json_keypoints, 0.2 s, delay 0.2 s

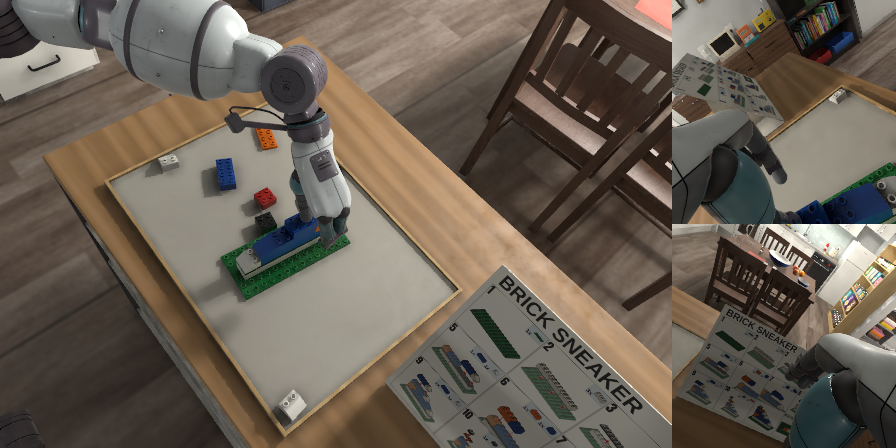R 668 -452 366, 0 0 -100, 100 0 0, 119, tips 21 -14 152, 30 130 154, 6 130 155. L 792 2 118, 1 -1 -100, 1 100 -1, 20, tips 20 -30 153, 23 -87 154, 9 -54 92. Base. Camera 505 -319 848, 37 36 -85, 82 -56 12
{"right": {"points": [667.7, -452.3, 486.1, 598.5, -452.3, 365.9, 737.5, -452.3, 366.3], "thumb": [21.3, -13.6, 151.9], "index": [29.9, 129.6, 153.6], "middle": [5.8, 130.3, 154.5]}, "left": {"points": [790.9, 3.4, 238.3, 791.9, 22.2, 118.1, 791.6, -17.9, 118.5], "thumb": [20.3, -30.0, 153.2], "index": [22.5, -87.1, 154.5], "middle": [8.9, -54.0, 92.1]}, "base": [0.0, 0.0, 0.000]}

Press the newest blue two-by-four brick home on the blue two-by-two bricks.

{"right": {"points": [671.0, -452.3, 484.7, 601.5, -452.3, 364.7, 740.5, -452.3, 364.7], "thumb": [21.2, -13.5, 151.9]}, "left": {"points": [798.5, 11.8, 251.1, 798.8, 31.4, 130.3, 798.4, -16.7, 132.1], "thumb": [23.1, -22.5, 154.8], "index": [22.5, -89.1, 154.5], "middle": [8.9, -54.0, 92.5]}, "base": [0.1, 0.0, 0.000]}
